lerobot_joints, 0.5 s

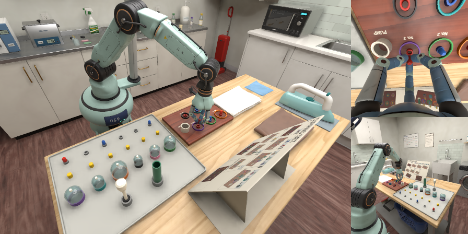R joints -29 30 82 -6 60 -24, 477 264 69, -1 0 -100, 57 82 -1, 8, tips 0 -11 146, 10 6 146, -11 6 146. Torso joints 204. Base. Camera 872 -198 588, -60 47 -65, 60 80 4
{"j1.pos": -28.5, "j2.pos": 29.8, "j3.pos": 82.0, "j4.pos": -5.5, "j5.pos": 59.8, "j6.pos": -24.3, "grip.pos": 6, "thumb_x.pos": 0.0, "thumb_y.pos": -11.4, "thumb_z.pos": 145.8, "index_x.pos": 9.9, "index_y.pos": 5.9, "index_z.pos": 146.2, "middle_x.pos": -11.3, "middle_y.pos": 6.2, "middle_z.pos": 145.9, "t1.pos": 204.4, "forward.pos": 0.0, "left.pos": 0.0, "turn_left.pos": 0.0}

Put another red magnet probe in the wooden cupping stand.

{"j1.pos": -28.8, "j2.pos": 29.4, "j3.pos": 85.8, "j4.pos": -6.8, "j5.pos": 54.6, "j6.pos": -23.0, "grip.pos": 0, "thumb_x.pos": 0.0, "thumb_y.pos": 4.1, "thumb_z.pos": 137.5, "index_x.pos": -11.0, "index_y.pos": -5.8, "index_z.pos": 132.7, "middle_x.pos": 9.0, "middle_y.pos": -5.3, "middle_z.pos": 132.7, "t1.pos": 204.3, "forward.pos": 0.0, "left.pos": 0.0, "turn_left.pos": 0.0}
